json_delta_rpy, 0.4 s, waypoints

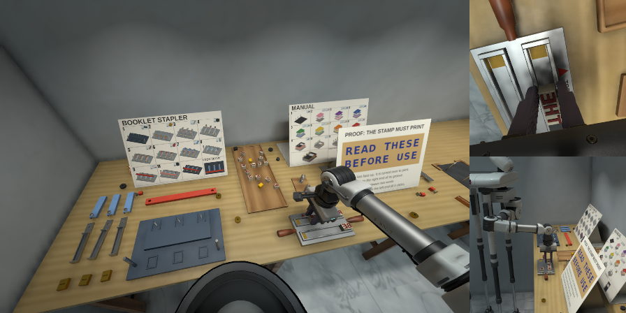R 559 -250 836, 0 0 -100, 97 26 0, 24. Base. Camera 252 7 1415, 72 6 -69, 8 -100 0

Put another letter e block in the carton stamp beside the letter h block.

{"arm": {"position": {"x": 0.1, "y": 0.0, "z": 6.1}, "rotation": {"roll": 0.1, "pitch": 0.0, "yaw": 0.0}, "grip": 0.31}, "base": {"forward": -0.1, "left": 0.0, "turn_left": 0.0}}
